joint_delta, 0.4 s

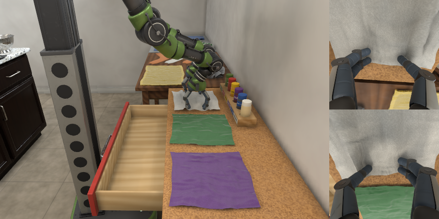R joints -20 23 45 19 -102 28, 471 -42 837, 1 0 -100, 99 -17 1, 57, tips 0 -36 145, 12 38 147, -12 39 146. L joints -9 26 40 0 -105 0, 503 152 836, 1 0 -100, -99 17 -1, 59, tips 0 39 145, 12 -37 146, -12 -37 146. Torso joints 815. Base. Camera 181 -1101 1369, 11 89 -45, 99 -13 -2

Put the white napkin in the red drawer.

R499498497499504500479t500514497i500488498m500488498 L500502494500504500464t500480497i500516498m500515498 B500500500
